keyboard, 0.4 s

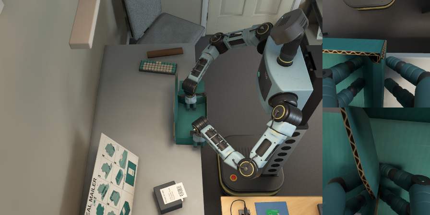R 101 1593 1069, 6 99 13, 5 13 -99, 0, tips 19 -3 127, 19 10 129, -19 7 127, -19 -8 125. L 128 1570 817, 1 99 14, -6 14 -99, 29, tips 18 21 130, 19 -24 130, -19 -24 130, -19 20 130. Base. Camera 2409, -4 83 55, 100 5 0

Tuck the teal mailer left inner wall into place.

R> a3 r11 s2 k1 j1 L> x23 thumb 0 -8 -2 index 0 9 -3 middle 0 9 -3 ring 0 -10 -3
